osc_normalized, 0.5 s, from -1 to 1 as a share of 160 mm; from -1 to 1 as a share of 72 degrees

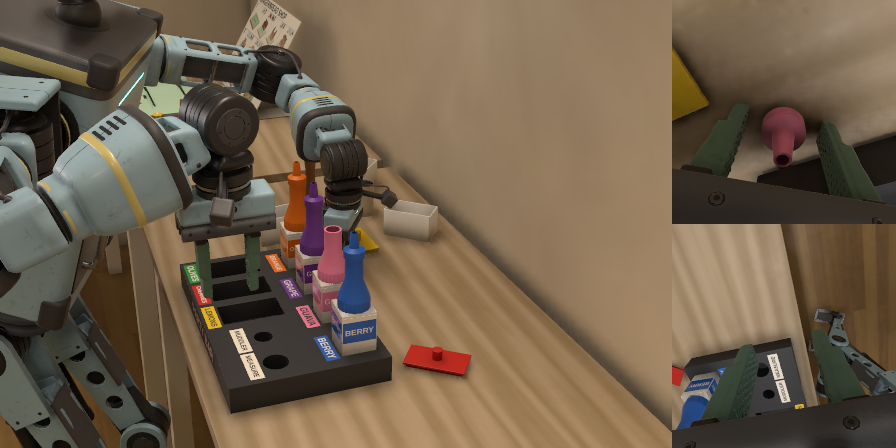R 349 -433 292, 0 0 -100, -94 -35 0, 45. L 476 138 21, 0 1 -100, -24 -97 -1, 57. Base. Camera 509 -1392 829, -3 90 -43, 100 3 -1

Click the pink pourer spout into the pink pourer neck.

[0.000, 0.000, 0.000, 0.000, 0.000, 0.000, 0.18, -0.001, 0.000, -0.003, 0.000, 0.000, 0.000, 0.58, 0.000, 0.000, 0.000]
